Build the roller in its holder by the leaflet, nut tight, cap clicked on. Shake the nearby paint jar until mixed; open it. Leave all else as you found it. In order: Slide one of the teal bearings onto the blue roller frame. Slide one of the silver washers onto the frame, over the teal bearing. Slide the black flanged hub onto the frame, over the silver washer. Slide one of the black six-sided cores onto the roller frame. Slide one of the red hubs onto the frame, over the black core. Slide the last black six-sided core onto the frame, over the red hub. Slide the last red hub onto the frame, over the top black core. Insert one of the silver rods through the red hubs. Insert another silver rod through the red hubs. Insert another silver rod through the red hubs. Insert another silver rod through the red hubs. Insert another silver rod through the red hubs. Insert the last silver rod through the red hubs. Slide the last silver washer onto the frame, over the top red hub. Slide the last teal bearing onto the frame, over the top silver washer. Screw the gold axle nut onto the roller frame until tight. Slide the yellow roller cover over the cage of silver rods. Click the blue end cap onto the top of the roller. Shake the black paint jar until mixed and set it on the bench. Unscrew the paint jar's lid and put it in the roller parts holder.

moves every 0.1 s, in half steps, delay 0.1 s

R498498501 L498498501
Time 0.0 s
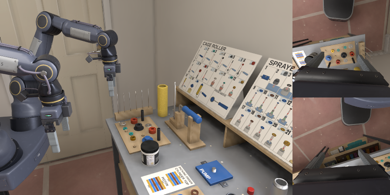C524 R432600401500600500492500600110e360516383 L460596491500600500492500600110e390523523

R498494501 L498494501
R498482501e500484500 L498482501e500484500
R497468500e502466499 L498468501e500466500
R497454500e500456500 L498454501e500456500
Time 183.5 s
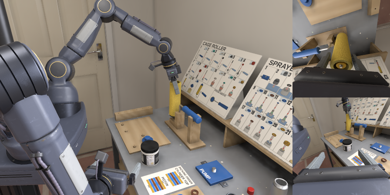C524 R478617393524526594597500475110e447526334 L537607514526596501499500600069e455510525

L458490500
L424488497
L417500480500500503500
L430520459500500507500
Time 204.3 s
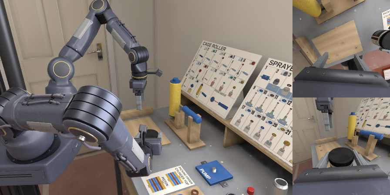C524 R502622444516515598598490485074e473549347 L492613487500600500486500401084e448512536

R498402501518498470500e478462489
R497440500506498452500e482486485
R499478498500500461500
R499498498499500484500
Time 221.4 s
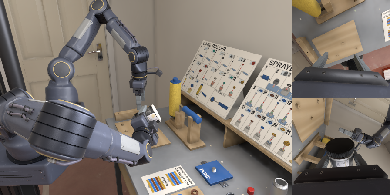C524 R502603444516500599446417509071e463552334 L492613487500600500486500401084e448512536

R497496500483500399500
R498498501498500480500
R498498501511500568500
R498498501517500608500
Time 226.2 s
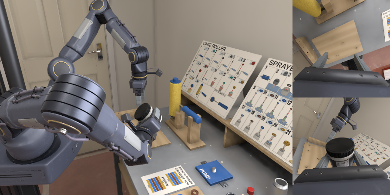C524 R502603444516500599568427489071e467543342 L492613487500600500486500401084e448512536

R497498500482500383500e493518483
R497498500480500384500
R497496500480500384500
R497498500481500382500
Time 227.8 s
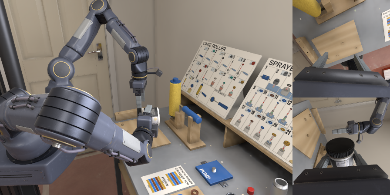C524 R502603444516500599514401498071e466545339 L492613487500600500486500401084e448512536

R497498500520500616500
R498498501520500616500
R498498501519500607500
R498498501511500568500
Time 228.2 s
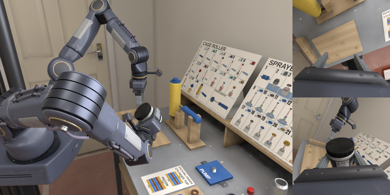C524 R502603443516500599585449486071e468541344 L492613487500600500486500401084e448512536

hold
R497498500
hold
R497498500500500493500
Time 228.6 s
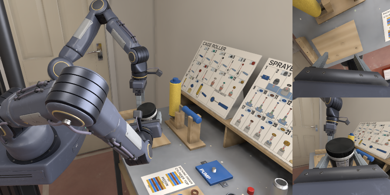C524 R502603444516500599596477484071e469540346 L492613487500600500486500401084e448512536

R498498501493500451500
R498498501485500405500
R497496500481500386500
R497496500481500382500
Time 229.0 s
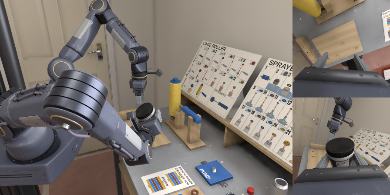C524 R502603444516500599582444487071e468541344 L492613487500600500486500401084e448512536

R497498500481500382500
R497498500481500382500e492520481
R497498500482500383500
R498498501482500383500
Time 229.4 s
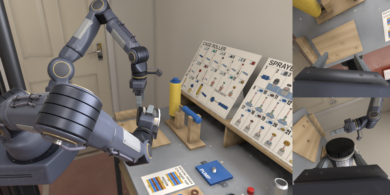C524 R502603443516500599509400499071e466546339 L492613487500600500486500401084e448512536

R499498498481500382500
R497496500480500380500
R497496500482500383500
R498498501483500399500
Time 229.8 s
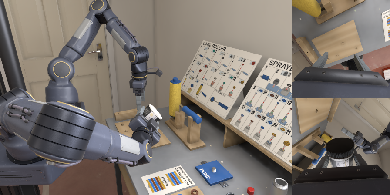C524 R502603443516500599429431512071e463552334 L492613487500600500486500401084e448512536

R498498501497500482500
R496498501511500568500e513470518
R497498500517500608500
R498496501519500618500
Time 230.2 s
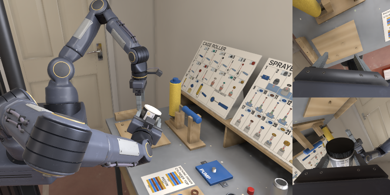C524 R502603443516500599418445514071e462554332 L492613487500600500486500401084e448512536

R498498501521500617500
R498498501520500616500
R498498501519500618500
R498496501519500614500
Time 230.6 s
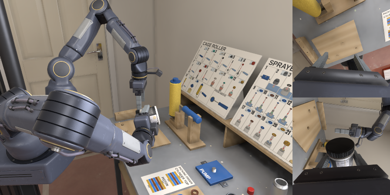C524 R502603443516500599492400501071e466546338 L492613487500600500486500401084e448512536

R497498500519500618500
R497498500519500618500
R498498501520500616500
R498498501518502602500
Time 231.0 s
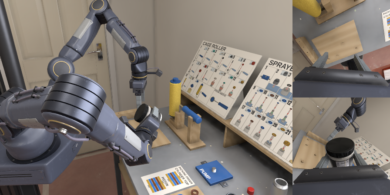C524 R502603443516500599571430489071e468542343 L492613487500600500486500401084e448512536

R497498500503500518500
R497496500489500432500
R500498500482500391500
R497498500482500383500
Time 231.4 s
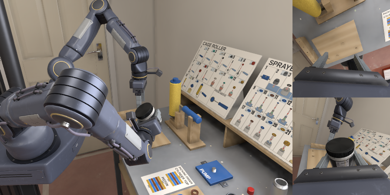C524 R502603444516500599582444487071e468541344 L492613487500600500486500401084e448512536

R497498500482500383500
R497498500480500384500
R498496501480500384500e491518484
R497496500482500383500
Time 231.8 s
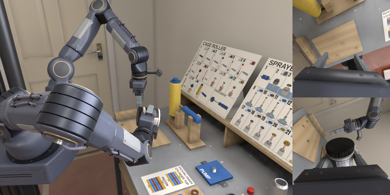C524 R502603443516500599509400499071e466546339 L492613487500600500486500401084e448512536

R497498500481500382500
R497498500480500384500
R498498501480500384500
R498498501484500397500
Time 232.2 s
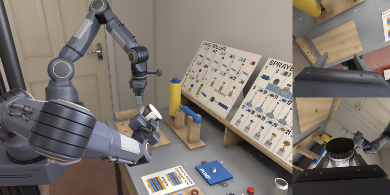C524 R502603443516500599429431512071e463551334 L492613487500600500486500401084e448512536

R497498500498500480500
R497496500511500568500
R497496502518500609500
R498498501520500616500
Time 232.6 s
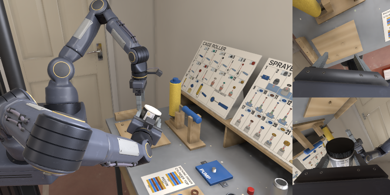C524 R502603443516500599418444514071e462553333 L492613487500600500486500401084e448512536

R498498501520500616500
R500498500519500614500
R497498500520500616500
R497498500520500616500
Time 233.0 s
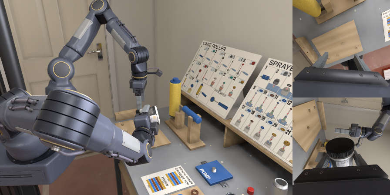C524 R502603444516500599492400502071e466546338 L492613487500600500486500401084e448512536

R498498501519500618500
R498498501519500618500
R497496500520500616500
R497496500519500607500
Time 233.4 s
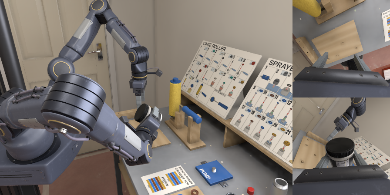C524 R502603443516500599572431489071e468541343 L492613487500600500486500401084e448512536

R498498501511500568500
R498498501504500524500
hold
hold
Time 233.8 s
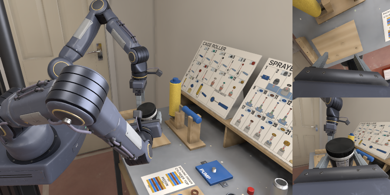C524 R502603444516500599596477485071e469539346 L492613487500600500486500401084e448512536

R497498500492500450500
R498498501484500401500e496510488
R498498501481500386500
R497498500481500386500
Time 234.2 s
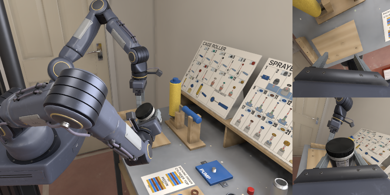C524 R502603443516500599581443487071e468541345 L492613487500600500486500401084e448512536

R497498500483500385500
R497496500481500382500
R497498500481500382500
R497498500481500382500
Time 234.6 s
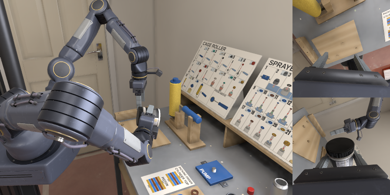C524 R502603443516500599509400499071e466545340 L492613487500600500486500401084e448512536

R500498500480500384500
R498498501480500384500
R497498500481500382500e487534478
R497496500485500398500
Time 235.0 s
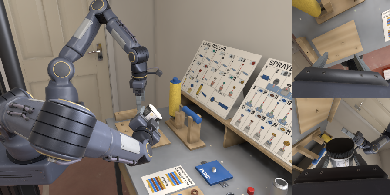C524 R502603444516501599429431512071e463551334 L492613487500600500486500401084e448512536

R497496500499500481500
R498498501512500570500
R497498502518500609500
R498498501519500614500
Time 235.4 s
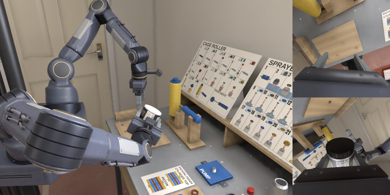C524 R502603443516500599418444513071e463553333 L492613487500600500486500401084e448512536

R498496501520500616500
R500496500520500616500
R497498500519500618500
R497498500519500614500
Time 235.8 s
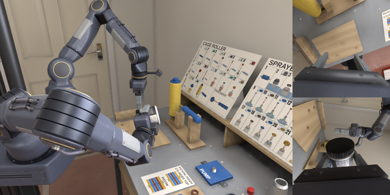C524 R502603443516500599492400501071e466546339 L492613487500600500486500401084e448512536

R497498502520500616500
R498496501521500617500
R500498500520500616500
R498498501516500599500
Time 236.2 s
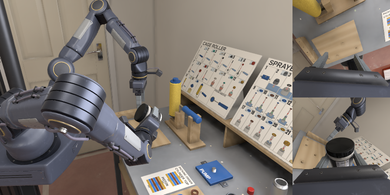C524 R502603443516500599572431488071e468541344 L492613487500600500486500401084e448512536

R497498500503500522500
R497498500489500432500e499508491
R497498500484500389500
R498496501482500383500
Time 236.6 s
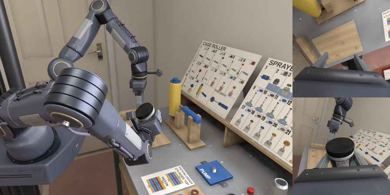C524 R502603443516500599582444487071e468540345 L492613487500600500486500401084e448512536

R497498500480500384500
R497498500480500384500
R497498500481500382500
R497498500481500382500
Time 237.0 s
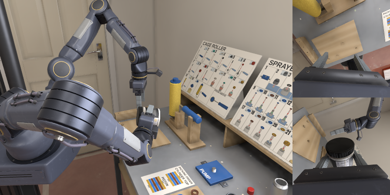C524 R502603444516500599509400499071e466545340 L492613487500600500486500401084e448512536

R497498500481500382500e490526478
R498498501482498383500
R498498501481500386500
R497498500483500399500
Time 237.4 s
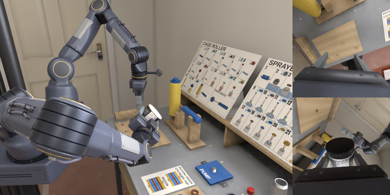C524 R502603444516500599428431511071e464551335 L492613487500600500486500401084e448512536

R497496500497500482500
R498496501511500568500
R498498501518500609500
R498498501520500616500
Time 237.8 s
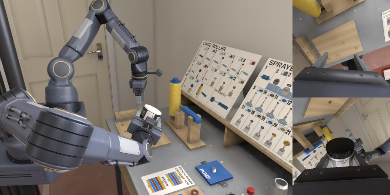C524 R502603443516500599418444514071e463552333 L492613487500600500486500401084e448512536

R497498500520500616500
R497496500520500616500
R498496501520500616500
R498498501518500617500
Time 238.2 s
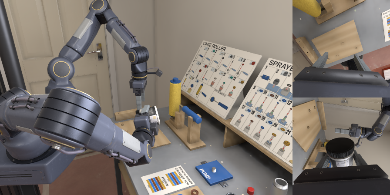C524 R502603443516500599491400501071e466546339 L492613487500600500486500401084e448512536

R498498501519500614500
R498498501519500618500
R497498500520500620500
R497498500519500607500
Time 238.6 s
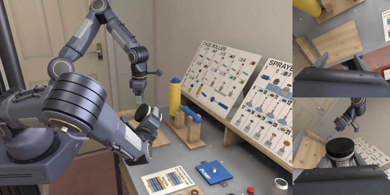C524 R502603443516500599572431489071e468541344 L492613487500600500486500401084e448512536

R498496501511500568500
hold
R497498500
hold
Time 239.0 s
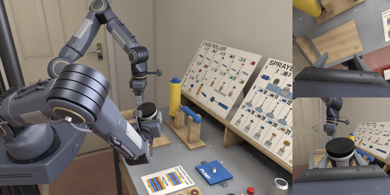C524 R502603444516500599596477485071e469539347 L492613487500600500486500401084e448512536

R497498500501500502500
hold
R498498501496500473500
R498498501489500425500
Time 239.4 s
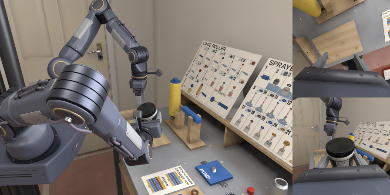C524 R502603443516500599596478484071e469539346 L492613487500600500486500401084e448512536

R497498500483500392500e495512486
R497498500482500383500
R497496500481500382500
R497496500481500386500
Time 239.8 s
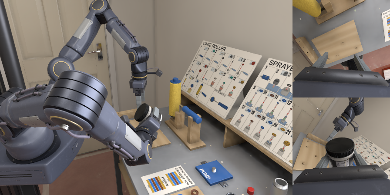C524 R502603444516500599558419490071e468542344 L492613487500600500486500401084e448512536

R497498500480500384500
R498498501481500382500
R498498501482500383500
R497498500481500382500
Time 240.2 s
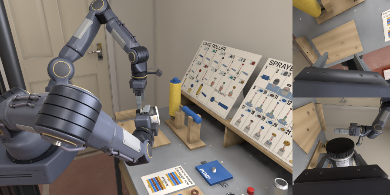C524 R502603444516500599476403504071e466546338 L492613487500600500486500401084e448512536

R497498500482500383500
R497496500482500383500e488530479
R499498498489500435500
R498498501505500528500
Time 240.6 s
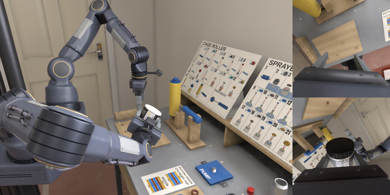C524 R502603443516500599410458515071e463553333 L492613487500600500486500401084e448512536

R497498502515500595500
R498496501519500614500
R498496501521500617500
R498498501520500616500
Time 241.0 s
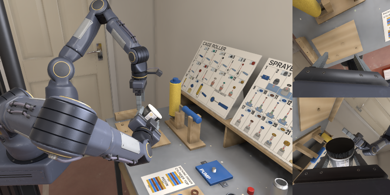C524 R502603443516500599441420510071e465548336 L492613487500600500486500401084e448512536

R497498500520500616500
R497498500520500616500
R498498501520500616500
R498496501519500618500
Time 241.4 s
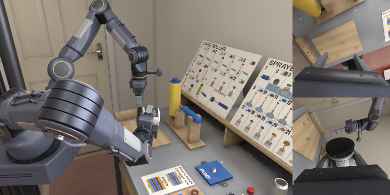C524 R502603443516500599524403496071e467543341 L492613487500600500486500401084e448512536

R498496501519500618500
R497498500519500618500
R497498500511500565500
R498498501497500471500
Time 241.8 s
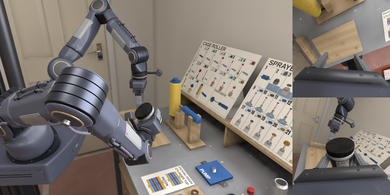C524 R502603443516500599590458485071e469539346 L492613487500600500486500401084e448512536

R498498501485500405500
R499498498480500384500
R497498500482500383500
R497498500482500383500e493516483
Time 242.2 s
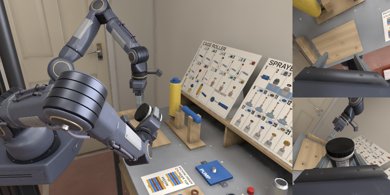C524 R502603444516500599559420490071e468542343 L492613487500600500486500401084e448512536

R497496500482500383500
R497498500480500380500
R498498501481500382500
R498498501481500386500
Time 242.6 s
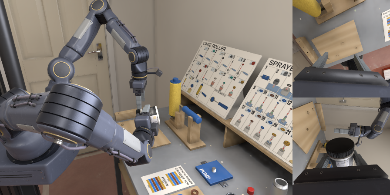C524 R502603443516500599475403504071e466546339 L492613487500600500486500401084e448512536

R497498500480500384500
R497498500480500384500
R497496500490500436500
R497498500506500530500
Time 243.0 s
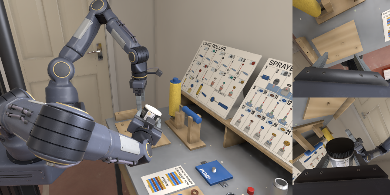C524 R502603444516500599410459515071e463553333 L492613487500600500486500401084e448512536

R497498502517500593500
R498498501520500616500
R498496501519500618500
R500496500518500617500
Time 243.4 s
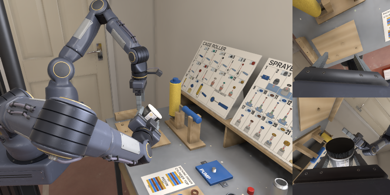C524 R502603444516500599440420510071e465549336 L492613487500600500486500401084e448512536

R498496501520500616500
R497498500520500616500
R497498500520500620500
R498498501519500618500
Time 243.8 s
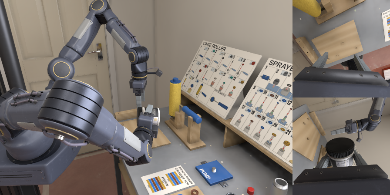C524 R502603443516500599523403496071e467543342 L492613487500600500486500401084e448512536

R498498501520500616500
R498498501520500616500
R497498500515500592500
R497498500507500544500
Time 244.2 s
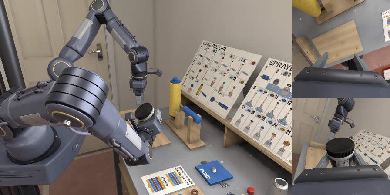C524 R502603443516500599590458485071e469540346 L492613487500600500486500401084e448512536

hold
R498496501
hold
hold
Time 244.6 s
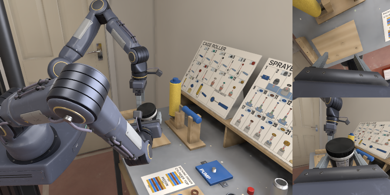C524 R502603443516500599596477485071e469539347 L492613487500600500486500401084e448512536

R497498500493500451500
R497498500486500403500e498510490
R497498500481500386500
R498498501481500382500
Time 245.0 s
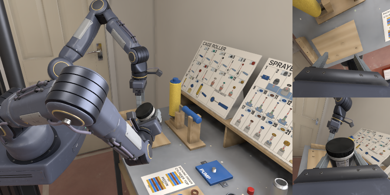C524 R502603443516500599582445487071e469540346 L492613487500600500486500401084e448512536

R498498501482500383500
R497498500481500382500
R497496500482500383500
R497498500482500383500
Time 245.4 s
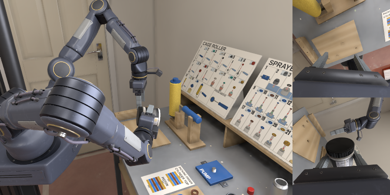C524 R502603444516500599508400499071e467544341 L492613487500600500486500401084e448512536

R499500498481500382500
R497498500480500384500
R497496500480500384500
R497496500485500398500
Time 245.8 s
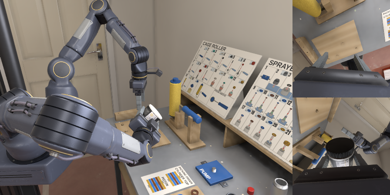C524 R502603443516500599429431512071e464549336 L492613487500600500486500401084e448512536

R498498501498500480500e500504497
R498498501511500568500
R498498501517500608500
R498498501520500616500
